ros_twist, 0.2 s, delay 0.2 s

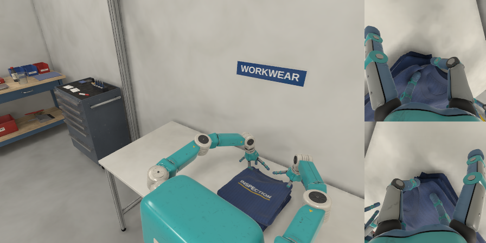R 670 -96 102, 23 21 -95, -96 -10 -26, 33, tips 0 -23 123, 92 0 112, 0 23 123, -92 0 113. L 673 124 90, 23 -19 -96, 97 7 22, 33, tips 0 23 123, 94 0 110, 0 -23 123, -92 0 112. Base. Camera -379 -365 1014, 60 64 -48, 71 -70 -4

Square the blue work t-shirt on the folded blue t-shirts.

right_twist: {linear: {x: 0.032, y: 0.002, z: 0.001}, angular: {x: -0.02, y: -0.15, z: -0.01}}
right_gripper: {position: 0.035}
right_thumb: {thumb_x: 0.000, thumb_y: 0.000, thumb_z: 0.000}
right_index: {index_x: 0.004, index_y: 0.000, index_z: -0.005}
right_middle: {middle_x: 0.000, middle_y: 0.000, middle_z: 0.000}
right_ring: {ring_x: -0.008, ring_y: 0.000, ring_z: -0.005}
left_twist: {linear: {x: 0.032, y: 0.001, z: 0.002}, angular: {x: -0.02, y: -0.15, z: 0.04}}
left_gripper: {position: 0.034}
left_thumb: {thumb_x: 0.000, thumb_y: 0.000, thumb_z: 0.000}
left_index: {index_x: 0.000, index_y: 0.000, index_z: 0.000}
left_middle: {middle_x: 0.000, middle_y: 0.001, middle_z: 0.005}
left_ring: {ring_x: 0.000, ring_y: 0.000, ring_z: 0.000}
cmd_vel: {linear: {x: 0.000, y: 0.000}, angular: {z: 0.00}}
